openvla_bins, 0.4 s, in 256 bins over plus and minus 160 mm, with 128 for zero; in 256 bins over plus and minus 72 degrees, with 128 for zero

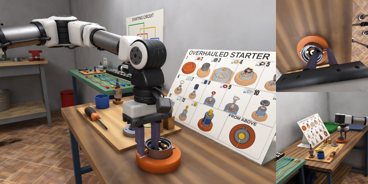R 25 135 472, 2 97 24, -85 14 -50, 31. Camera 298, -2 -97 -25

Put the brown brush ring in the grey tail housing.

128 128 128 128 128 128 107
